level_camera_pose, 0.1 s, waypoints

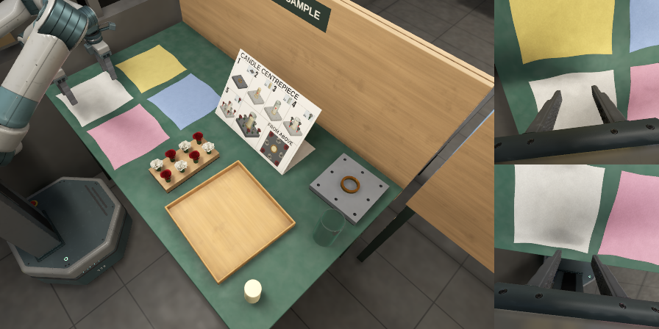R -702 946 927, 0 100 -1, 69 -1 -73, 65. L -599 984 1113, 0 100 -1, 69 -1 -73, 65. Base. Camera 1078, 1 84 54, 100 -1 0
R324736482500600499569499427065 L350746528500600499569499427065 B500500500

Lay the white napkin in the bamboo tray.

R319740488500600500567500426065 L349749529500600500567500426065
